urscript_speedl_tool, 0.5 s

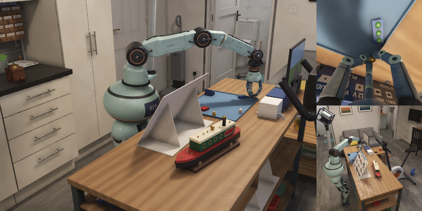R 565 684 1896, 2 100 0, 59 -2 81, 12, tips 0 -7 145, 15 8 146, -15 9 146. Base. Camera 719, -1 37 93, 100 2 0

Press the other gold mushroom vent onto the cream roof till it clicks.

speedl(in_tool([0.000, 0.000, -0.015, 0.00, 0.00, 0.00]), a=5)
rq_move(255)
set_thumb([0.000, 0.000, 0.003])
set_index([0.000, 0.000, 0.000])
set_middle([0.002, -0.001, 0.000])
set_base([0.000, 0.000, 0.000])
